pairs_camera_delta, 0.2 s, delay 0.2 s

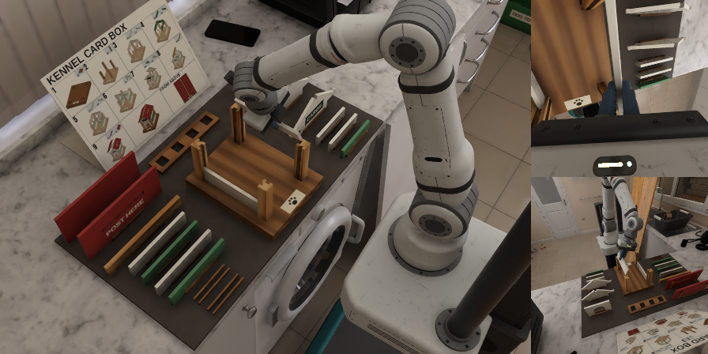R 25 -130 1336, 24 27 93, 55 -83 10, 8. Base. Camera 1213, 0 -59 -81

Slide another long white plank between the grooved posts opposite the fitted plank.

position x=-1 y=+6 z=+5 rotation rx=-1.5 ry=-1.2 rz=+0.8 grip=-8 | base forward=+0 left=+0 turn_left=+0.0
